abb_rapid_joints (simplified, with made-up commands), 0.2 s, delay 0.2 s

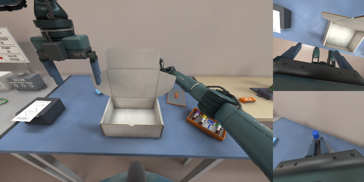R joints 76 10 -72 27 -59 32 -58, 784 -74 898, 67 62 -41, 67 -74 -1, 12. L joints 137 44 -106 107 -54 97 -119, 377 178 1094, 0 0 -100, 0 -100 0, 110. Torso joints 309. Base. Head 0 37. Camera 116 0 1251, 80 0 -60, 0 -100 0
T_ROB_R: MoveAbsJ [76.4,10.0,-71.9,26.6,-58.5,32.3,-57.9], v10, fine, tool0;
T_ROB_R: g_MoveTo 12.5;
T_ROB_L: MoveAbsJ [136.7,43.5,-106.3,106.8,-53.7,97.0,-119.3], v10, fine, tool0;
T_ROB_L: g_MoveTo 110.0;
Set_torso [308.8];
Set_base [0.0,0.0,0.0];
Set_head [0.1,37.2];

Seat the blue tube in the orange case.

T_ROB_R: MoveAbsJ [84.2,20.1,-84.8,45.1,-66.3,30.3,-30.0], v400, fine, tool0;
T_ROB_R: g_MoveTo 9.5;
Set_base [0.0,0.1,0.0];
